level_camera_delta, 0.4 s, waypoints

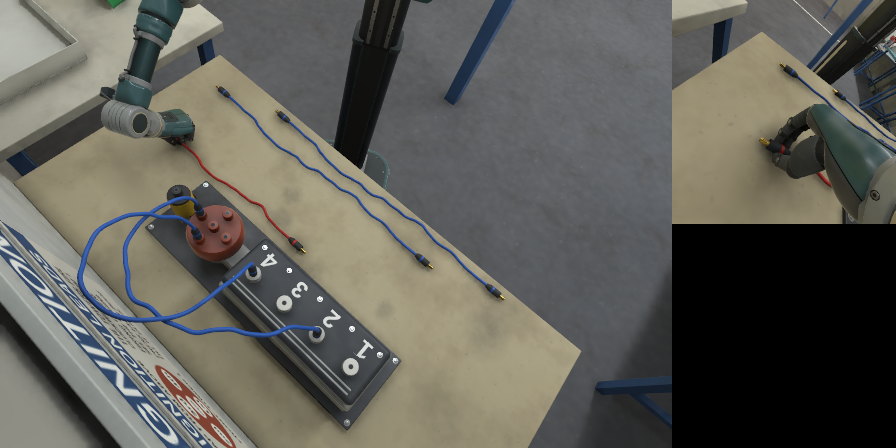R -319 916 656, -6 100 5, 67 0 74, 11, tips 15 33 124, 23 58 125, 6 58 124, -10 40 58, -21 39 53. Base. Camera 930, 11 90 42, 99 -12 0

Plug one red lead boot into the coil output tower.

R499480501490500509489t502527489i498485494m499488495r500500499l500501499 B500500500
